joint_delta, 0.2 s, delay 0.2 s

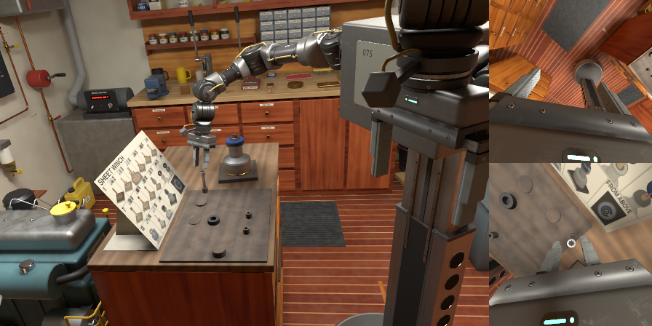R joints 60 73 -81 78 -55 4 -118, 477 -589 136, 24 15 -96, 52 -85 0, 37. L joints -23 142 28 100 -73 45 131, 466 428 543, 0 0 -100, 0 -100 0, 110. Torso joints 935. Base. Camera 772 694 771, -31 -84 -44, -92 39 -9

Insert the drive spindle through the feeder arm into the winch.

R496499499499505500500500 B500500500
